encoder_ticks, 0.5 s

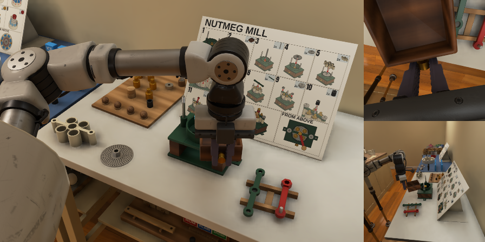R joints -28 103 78 109 74 96 80, 642 -216 139, 0 0 -100, 30 -95 0, 16. Torso joints 604. Base. Camera 102 -325 645, 75 27 -60, 33 -94 -1
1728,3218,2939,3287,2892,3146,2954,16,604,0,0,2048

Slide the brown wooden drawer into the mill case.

1616,3198,2926,3337,2900,3152,3318,0,605,0,0,2048
